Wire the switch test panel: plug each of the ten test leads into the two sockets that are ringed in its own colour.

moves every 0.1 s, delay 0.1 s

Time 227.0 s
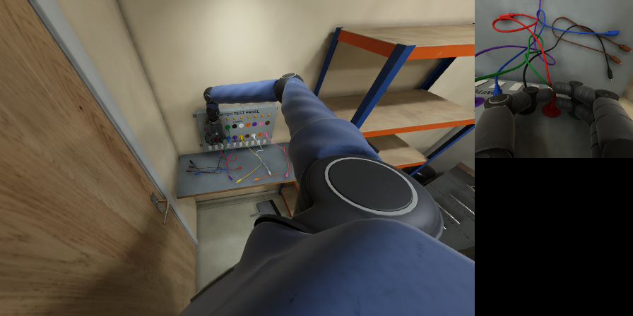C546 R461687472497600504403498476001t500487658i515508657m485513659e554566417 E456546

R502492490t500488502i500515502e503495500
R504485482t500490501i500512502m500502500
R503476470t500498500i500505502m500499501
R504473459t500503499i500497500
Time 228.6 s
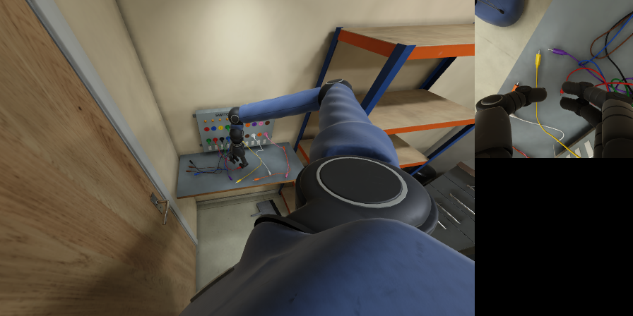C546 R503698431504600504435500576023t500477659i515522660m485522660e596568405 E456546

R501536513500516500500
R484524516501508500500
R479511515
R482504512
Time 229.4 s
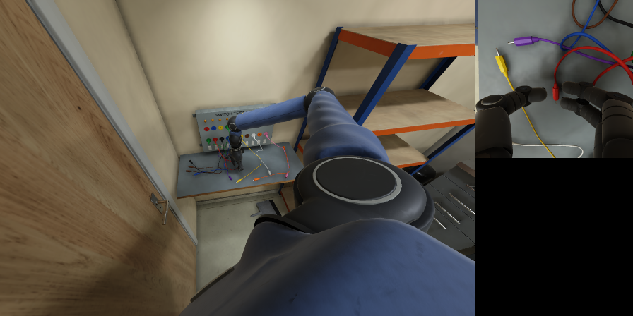C546 R501716441506600502458500591023t500477659i515522660m485522660e585576408 E456546

hold
hold
R498508499500495500500
R497517499500492500500
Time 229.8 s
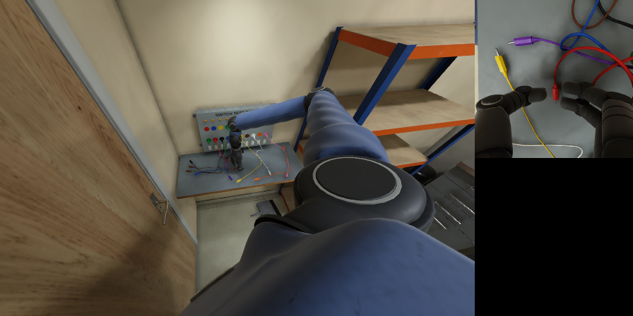C546 R500716442506600503458500591023t500477659i515522660m485522660e585576408 E456546

R498517499500494500500
R500512499t500503500i500496500m500495500
R500507498t500504500i500495500e495502501
Ri500495500m500495500
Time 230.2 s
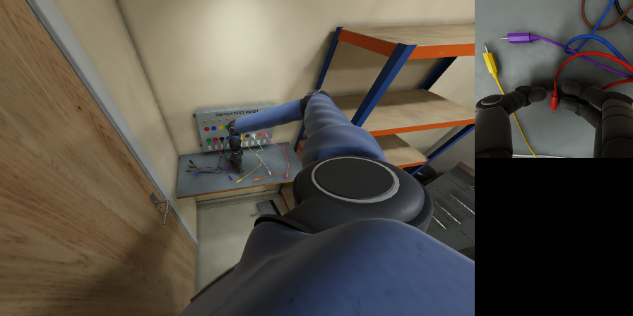C546 R500723442506600503450500587022t500477659i515522660m485521660e582579408 E456546

R500500498t500504500i500496501m500495500
Rt500503500i500496501m500495500
Rt500503500i500496501m500495500
Rt500504500i500496501m500494500
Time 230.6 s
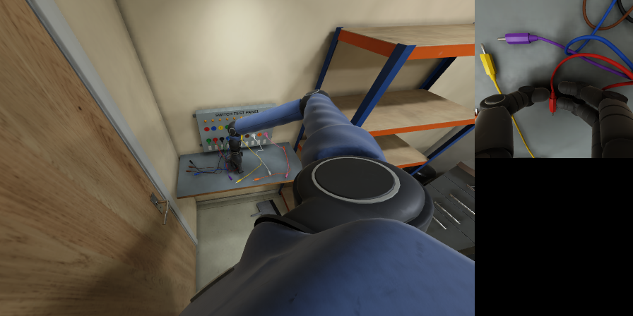C546 R500724442505600503450500587011t500482659i515516659m485515660e582579408 E456546

Rt500499500i500496501m500500499
Ri500496501
Ri500495501
Ri500496501
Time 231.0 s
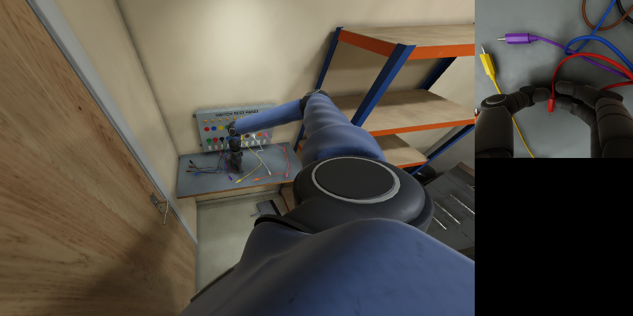C546 R499724442505600503450500587007t500483659i515511660m485513660e582579408 E456546

Ri500496501
Ri500496500
Ri500496500
Rt500508496i500496497m500494497
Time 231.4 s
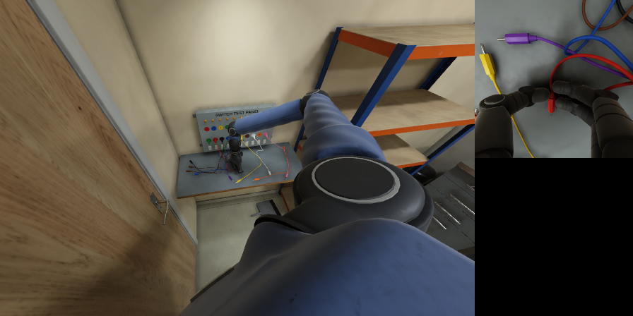C546 R499724442505600503450500587005t500482658i515505659m485514660e582579408 E456546

R501499499500500500500t500516492i500491494m500488494
Rt500521487i500487491m500484491
Rt500517490i500488493m500486493
Rt500513493i500491495m500488495
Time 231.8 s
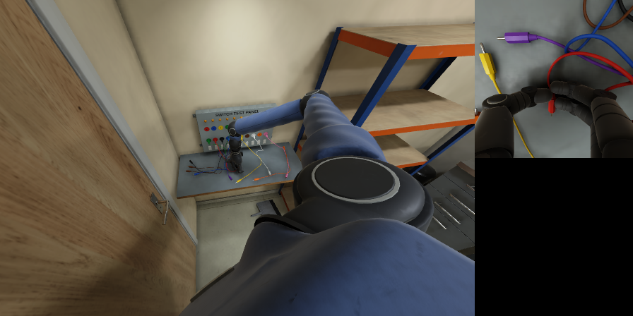C546 R500725442505600503450500587000t500487657i515503658m485512659e582579408 E456546

R500497498t500510495i500493497m500490496
R500491498t500508496i500495498m500492497
R499481498
R498469497i500494497m500491496
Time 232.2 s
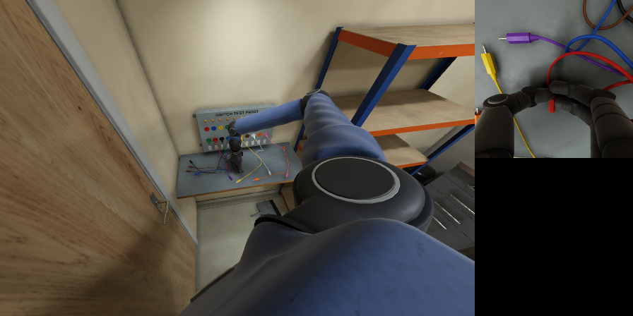C546 R500723442505600503450500587000t500487658i515503659m485512660e582578408 E456546

R495459495
R489450491500498500500t500510494i500493496m500490495
R485447486500493500500t500512493i500491495m500488494e500482503
R481449483499478500500t500514492i500490494m500487494e497481504
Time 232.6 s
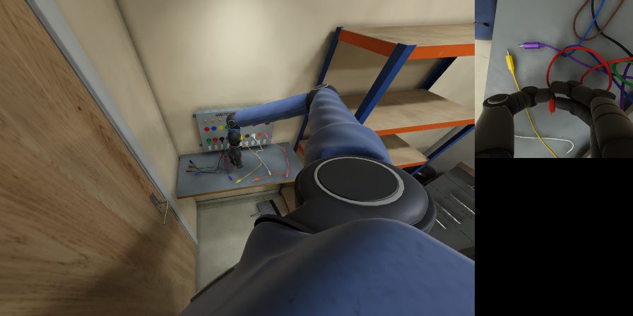C546 R497707440504600503449499586000t500486658i515503659m485512660e587572408 E456546

R480452483499463500500t500516490i500489492m500485492
R481458485499457500500t500518488i500487491m500484491
R481462489499456500500t500519487i500485490m500482490
R478464494499456500500e490486505
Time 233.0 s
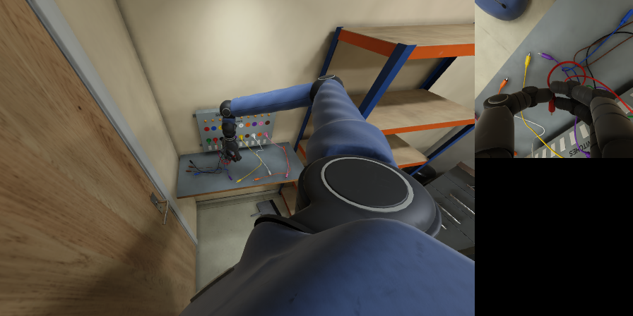C546 R489686433502600505416499553000t500487658i515503659m485512660e587564409 E456546

R474464500499457500500t500519487
R468464510499465500500
R462464518499474499500
R459465524500486499500
